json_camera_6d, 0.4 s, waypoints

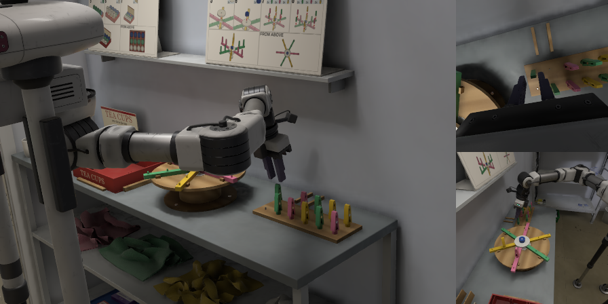R 128 61 1566, 25 86 45, 68 18 -71, 26. Base. Camera 642, -7 -95 -31
{"arm": {"position": [0.128, 0.061, 1.566], "rotation": [0.690, -0.487, 0.536, 0.679, 0.179, -0.712], "gripper": 0.026}, "base": [0.000, 0.000, 0.000]}

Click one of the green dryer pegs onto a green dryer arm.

{"arm": {"position": [0.132, 0.093, 1.576], "rotation": [0.691, -0.486, 0.536, 0.678, 0.178, -0.713], "gripper": 0.026}, "base": [0.000, 0.000, 0.000]}
